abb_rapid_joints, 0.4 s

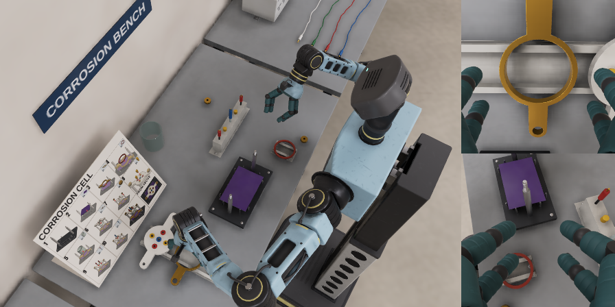R joints 16 44 -15 136 80 -87 65, 364 -94 1078, 11 66 -74, 99 -17 0, 39, tips 19 -28 131, 19 28 131, -19 28 131, -19 -28 131. L joints 57 89 -79 113 -103 72 32, 371 428 928, -1 7 -100, 100 9 0, 102, tips 18 59 131, 19 -59 131, -19 -59 131, -19 59 131. Torso joints 780. Base. Camera 49 750 2329, 25 -43 -87, -84 -54 3
T_ROB_R: MoveAbsJ [15.9,44.2,-14.7,136.4,80.4,-86.8,65.3], vmax, fine, tool0;
T_ROB_R: g_MoveTo 39.4;
T_ROB_R: Set_thumb [18.6,-27.7,131.3];
T_ROB_R: Set_index [18.6,27.9,131.3];
T_ROB_R: Set_middle [-18.6,27.9,131.3];
T_ROB_R: Set_ring [-18.6,-27.8,131.3];
T_ROB_L: MoveAbsJ [57.1,88.9,-78.6,112.9,-102.9,72.4,31.9], vmax, fine, tool0;
T_ROB_L: g_MoveTo 102.0;
T_ROB_L: Set_thumb [18.1,59.1,130.9];
T_ROB_L: Set_index [18.6,-59.1,131.1];
T_ROB_L: Set_middle [-18.6,-58.7,130.8];
T_ROB_L: Set_ring [-18.6,59.2,131.0];
Set_torso [780.0];
Set_base [0.0,0.0,0.0];

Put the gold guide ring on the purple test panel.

T_ROB_R: g_MoveTo 39.9;
T_ROB_R: Set_index [18.6,29.0,131.4];
T_ROB_R: Set_middle [-18.6,29.0,131.4];
T_ROB_R: Set_ring [-18.6,-28.9,131.5];
T_ROB_L: MoveAbsJ [56.8,89.0,-78.8,112.5,-103.3,71.9,31.8], vmax, fine, tool0;
T_ROB_L: Set_thumb [18.1,59.7,131.4];
T_ROB_L: Set_index [18.6,-58.2,131.2];
T_ROB_L: Set_middle [-18.6,-57.9,131.0];
T_ROB_L: Set_ring [-18.6,59.2,131.4];
Set_base [-0.1,0.1,0.0];
